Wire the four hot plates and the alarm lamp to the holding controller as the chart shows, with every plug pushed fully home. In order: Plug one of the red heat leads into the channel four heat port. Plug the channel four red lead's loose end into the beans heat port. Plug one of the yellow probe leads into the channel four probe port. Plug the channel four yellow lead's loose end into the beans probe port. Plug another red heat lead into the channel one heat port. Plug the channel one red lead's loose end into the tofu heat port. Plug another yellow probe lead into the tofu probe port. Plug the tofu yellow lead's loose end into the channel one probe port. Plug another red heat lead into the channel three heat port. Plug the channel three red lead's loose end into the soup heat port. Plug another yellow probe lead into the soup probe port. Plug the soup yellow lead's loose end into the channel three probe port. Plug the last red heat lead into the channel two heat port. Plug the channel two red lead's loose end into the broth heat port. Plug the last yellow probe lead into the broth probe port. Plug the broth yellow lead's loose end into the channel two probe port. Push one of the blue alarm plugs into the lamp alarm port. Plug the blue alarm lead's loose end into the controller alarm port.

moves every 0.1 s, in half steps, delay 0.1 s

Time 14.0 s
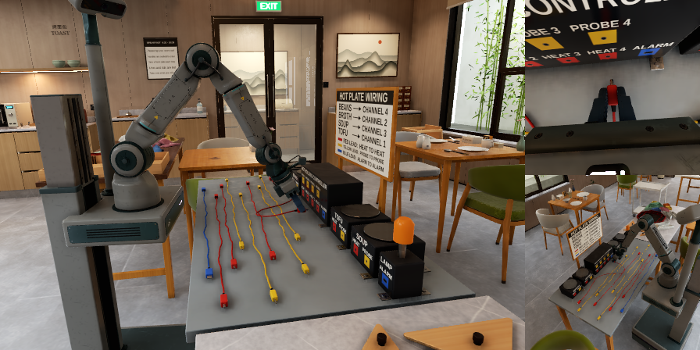C513 R535596529549587508515500401014e457472519

R539500506
R532500506500498500500
R524498504
R519498503
R519500503
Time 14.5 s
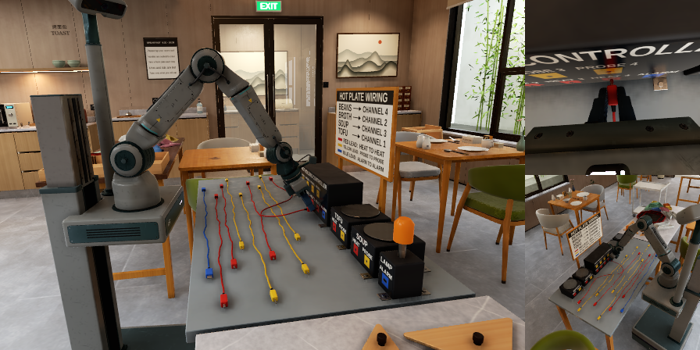C513 R542596530548587508517500401014e460475516

R524500504
R524500504
R524500504
hold
hold
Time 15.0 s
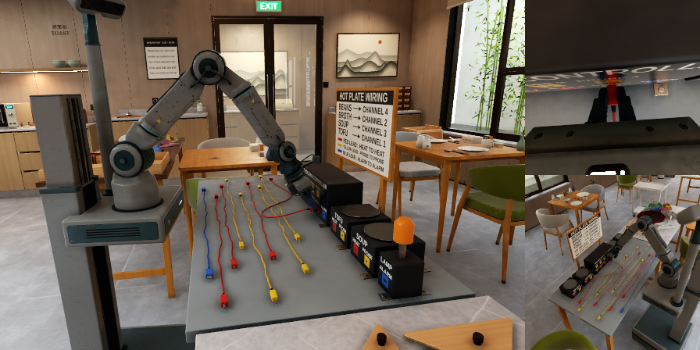C513 R544596530547588508516500401014e461476515

R506500502
R498500499
hold
R498500499500500500512
hold
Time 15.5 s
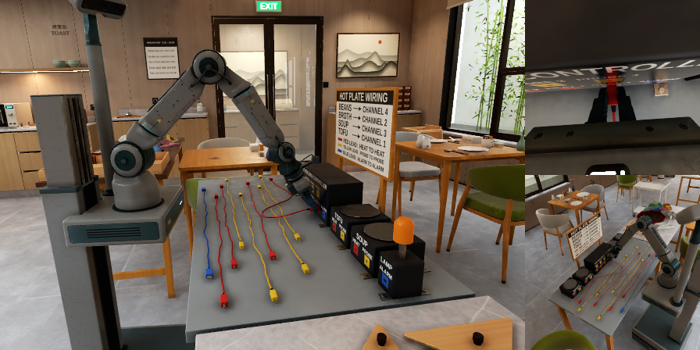C513 R544596530548587508517500401026e461476516

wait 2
R498498499
R494488498
R486474503
R474464529500492500500
R466460559500480500500
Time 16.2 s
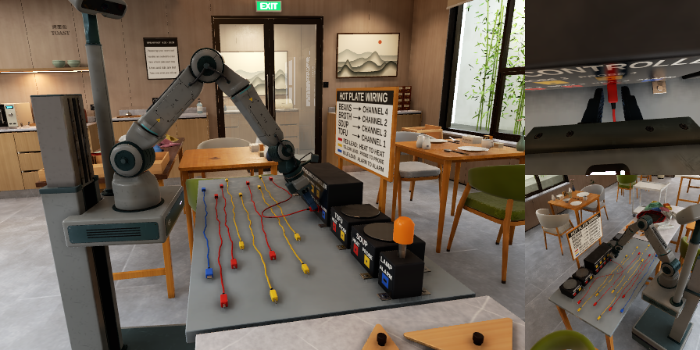C513 R542593531548587508517500401026e457472515

R463464590500468500500
R465470609500462500500
R469474618500460500500e493496496
R469480621500458500500
R472482620500458500500
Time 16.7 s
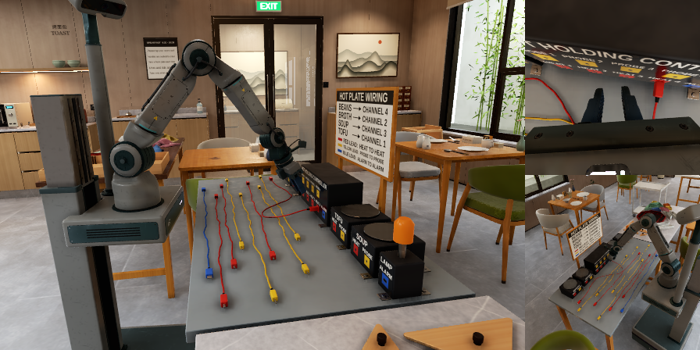C513 R533584556544587522545500411026e453469515

R474486621502458501500
R474486621502458501500
R472488620502458501500
R474488621501458498500
R473492623501460498500
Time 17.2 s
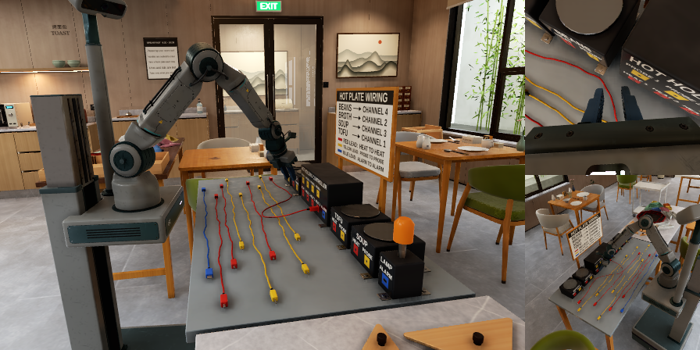C513 R526581584534587535572500430026e458473516

R474494621500460500500
R474496621502458501500e550554523
R475498620502458501500e552562526
R475500620502458501500e548566540
R474500621500458500500e542568553
